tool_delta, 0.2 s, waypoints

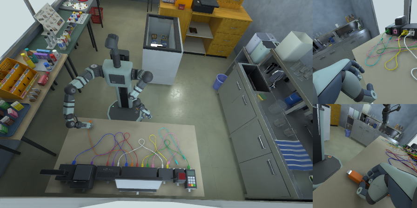R -496 1339 598, 2 92 39, 100 0 -4, 0, tips 15 30 90, 16 44 91, 5 37 58, -8 34 52. L 47 1202 624, 0 91 -42, -100 0 1, 21, tips 14 -16 90, 13 -63 91, 5 -36 62, -8 -34 55. Base. Camera 1336, 10 83 55, 99 -12 0

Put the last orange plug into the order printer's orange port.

R504500489500500500500t501507497i502493496m500500497r500500498 L500500500500500500499t500500500i500500500m500500500r500500499 B500500500
